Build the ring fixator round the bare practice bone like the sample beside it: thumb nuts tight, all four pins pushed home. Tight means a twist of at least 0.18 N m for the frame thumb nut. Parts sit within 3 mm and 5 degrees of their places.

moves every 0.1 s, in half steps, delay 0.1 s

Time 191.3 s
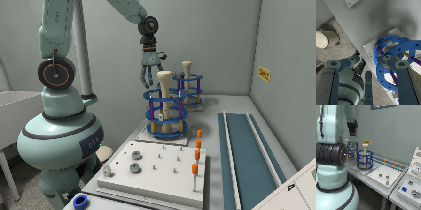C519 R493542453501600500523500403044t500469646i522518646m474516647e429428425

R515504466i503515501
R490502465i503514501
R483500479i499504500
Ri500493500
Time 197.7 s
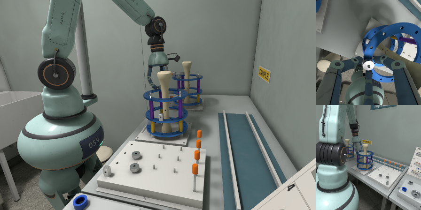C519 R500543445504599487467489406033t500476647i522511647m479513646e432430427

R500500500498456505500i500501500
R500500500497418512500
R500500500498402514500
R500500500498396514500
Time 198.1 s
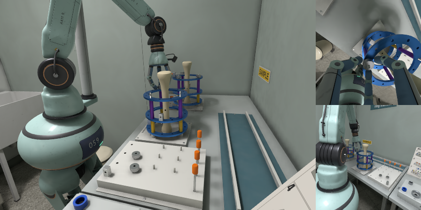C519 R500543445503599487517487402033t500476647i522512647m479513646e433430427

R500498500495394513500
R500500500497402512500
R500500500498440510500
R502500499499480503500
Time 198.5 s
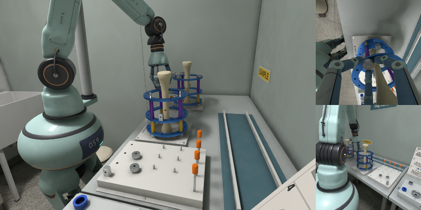C519 R500542445503599487574488434033t500476647i522512647m479513646e433430427

hold
hold
Rt500506500i495497500m504497500
Rt500503499i498499499m501498499
Rt500507497i491495496m508495496
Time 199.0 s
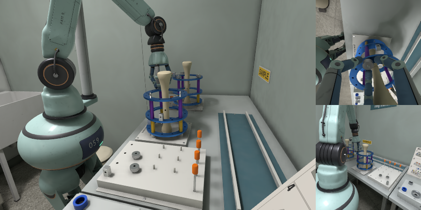C519 R500542445504599487575488435029t500478647i520511647m480512646e432430427

Rt500500501i495498500m504498500
Rt500498501i498499501m499501501
Rt500503499i497498499m503498499
Rt500510495i489494493m511493494
Rt500511495i488493492m513493493
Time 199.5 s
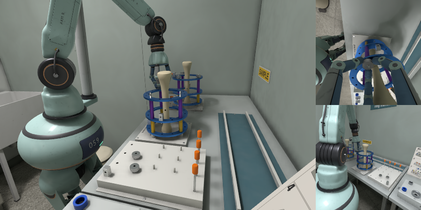C519 R500542445504599487575488435023t500479646i516509646m483510646e433430427

R498500501500504500500
R498498501501522497500i489494494
R500498500502540495500i488493494m511493494
R500498500501550493500m511491494
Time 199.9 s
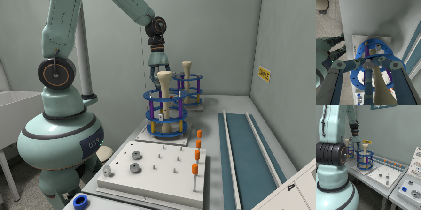C519 R500543445504599487567488427021t500481645i516508645m484511645e433430427

R500498500501552493500t500511495i484494492m512489493
R500500500501552493500t500512494i481495490m513487491
R500500500501552493500t500513494i480496490m513484490
R498498501501552493500i480498490m512482490
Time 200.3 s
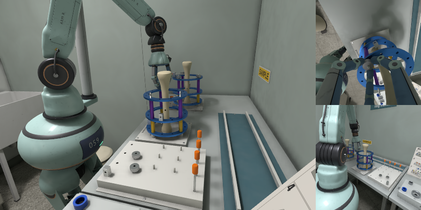C519 R500543445504599487534486407021t500481645i517505645m487514645e433430427

R497498499501550493500i480499491m511480490
R497498499502538495500i480499491
R498500501501526497500i479500491
R498500501501518497500i479501491m511480490
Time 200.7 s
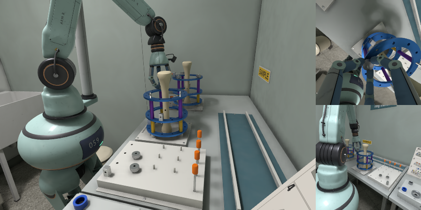C519 R500542445504599487502487401020t500482645i516504644m486513645e433430427

R497500499501518497500
R497500499499518498500i479503491m510479490
R498500501499518498500m510478489
R496500502501518497500
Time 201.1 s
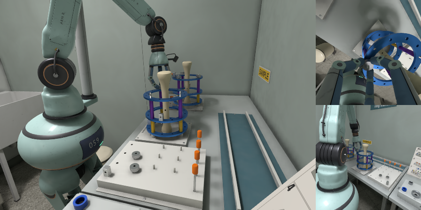C519 R501543445503599487489487401020t500482645i516505644m486514645e433430427

R496500500501518497500i479504491m510477489
R498500501500500500500
hold
Rt501512494i479504491m510476489
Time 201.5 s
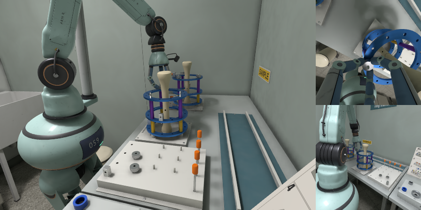C519 R501543445504599487484488402020t500482645i515506644m485513645e433430427

hold
hold
R498500501
hold
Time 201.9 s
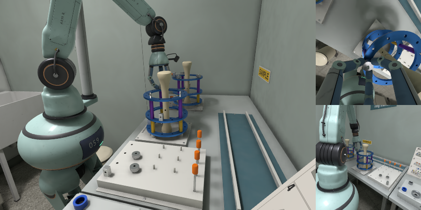C519 R501543445504599487484488402020t500482645i515507644m483512645e433430427

hold
Rt501513494i487495493m513478488
Ri495490496
Rt500515493i500488499
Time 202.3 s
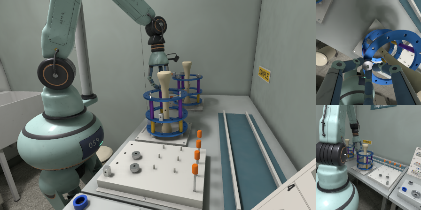C519 R500542444504599487484488402021t500480645i503516642m484510645e433430427

Rt500509496i500493499m510490494
Rt500502499i499500499m501498499
Rt500499500i500502499m498501500
Rt500497500i502502499m496501500
Rt500497500i502501500
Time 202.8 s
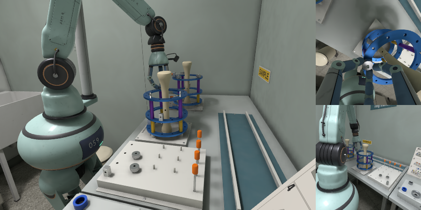C519 R500542445504599487484488402025t500479645i504519642m483513645e433430427

hold
hold
Ri501499500
R500494500
R499482503
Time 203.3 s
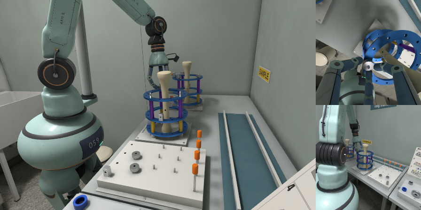C519 R500542445504599487484488402028t500477645i506519642m481513645e432430427

R497462504t500497500i509500502m496501500
R497434504t500496501i513498504m495502501
R494412496t500496501i514498504
R490406483503500501500t500497501i510497503m497501501
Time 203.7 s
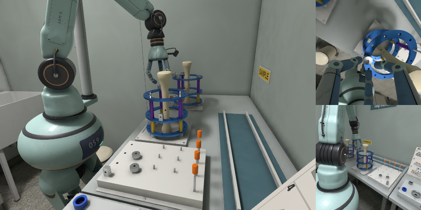C519 R500534445504599487484488402033t500474646i513518643m478513645e428428425

R483418464i507498502
R479440446
R472470431501502502500
R466502419
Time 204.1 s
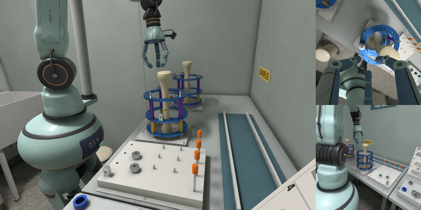C519 R496516436504599489484490402040t500472647i524515647m476514646e414425419

R463526413503502501500
R464544415i501500500
R464556415
R466562419501500502500
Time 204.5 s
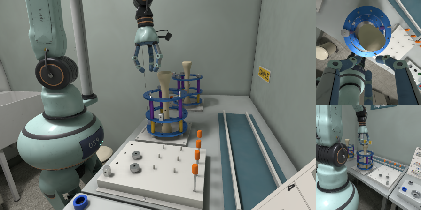C519 R488523417503600491483492402041t500472647i525515647m476514646e407424418

R470566423503500501500
R473570424503502501500
R473572424
R477574427503502501500
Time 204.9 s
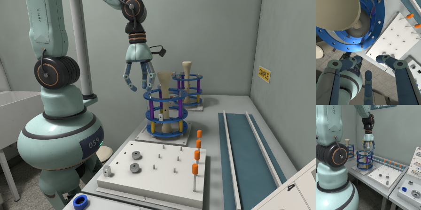C519 R482537400502600494482494402041t500472647i525515647m476514646e412425417

R478576426
R481578427503500501500
R485578430503500501500
R489578430503502501500
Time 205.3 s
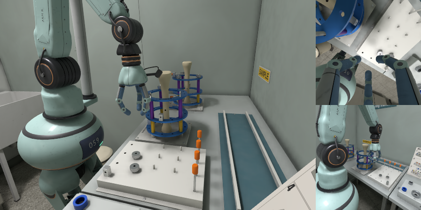C519 R477554385501600497482497402041t500472647i525515647m476514646e425428410

R492576437
R497570453502500499500
R499558470502500499500
R499542485
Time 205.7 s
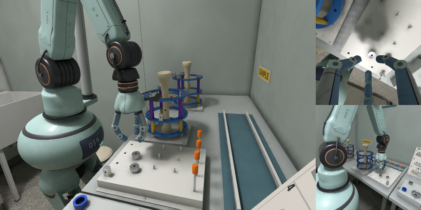C519 R476570372501600499481500402041t500472647i525515647m476514646e438435398

R500524496500500500500
hold
R500502500
hold
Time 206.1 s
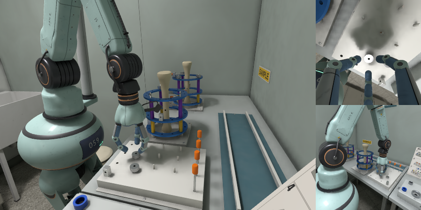C519 R476574371501600500481500402041t500472647i525515647m476514646e440436396

hold
hold
R503508501
R503516501
R502524499
